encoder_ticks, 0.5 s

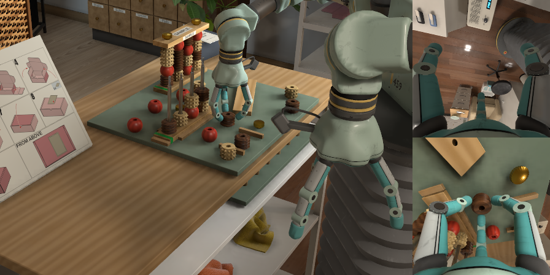R joints 75 84 -94 115 -125 88 95, 346 -460 51, -1 0 -100, -3 100 0, 41, tips 0 -28 147, 25 15 147, -25 14 147. L joints -22 127 28 115 -86 92 -81, 390 357 310, 0 0 -100, 0 -100 0, 142, tips 0 82 147, 71 -41 147, -71 -41 147. Torso joints 426. Base. Camera 731 1064 826, -19 -86 -48, -98 19 3
2902,3005,979,3358,622,3048,3129,41,0,-28,147,25,15,147,-25,14,147,1796,3487,2363,3351,1066,3099,1129,142,0,82,147,71,-41,147,-71,-41,147,426,0,0,2048

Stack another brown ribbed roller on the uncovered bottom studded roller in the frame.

2929,3001,933,3352,626,3023,3141,18,0,-8,139,0,0,135,0,0,134,1794,3487,2363,3352,1065,3097,1131,142,0,82,147,71,-41,147,-71,-41,147,428,0,0,2048
